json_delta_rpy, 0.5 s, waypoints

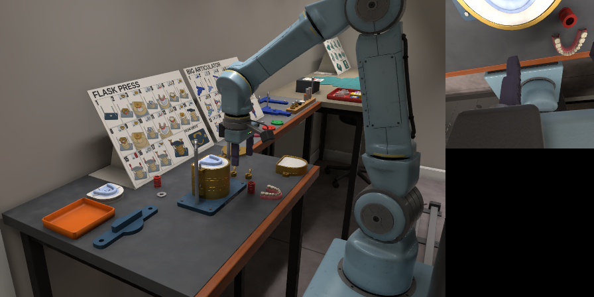R 418 11 122, 0 0 -100, 2 -100 0, 70. Camera 4 786 483, 47 -81 -35, -86 -51 0

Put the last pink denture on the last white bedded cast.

{"arm": {"position": {"x": -57.1, "y": -52.5, "z": -72.8}, "rotation": {"roll": -0.1, "pitch": 0.2, "yaw": 1.6}}}
